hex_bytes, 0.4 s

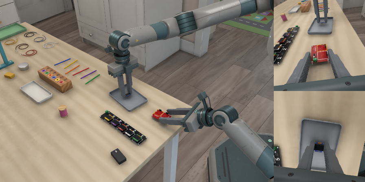R -79 794 984, 4 100 -5, 78 0 63, 26. L 89 794 823, -72 45 53, 59 0 81, 49. Camera 1581, -2 62 78, 100 4 0

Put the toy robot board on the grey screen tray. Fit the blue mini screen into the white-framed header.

7EE80170E800800800E068DA802791800800800B1B
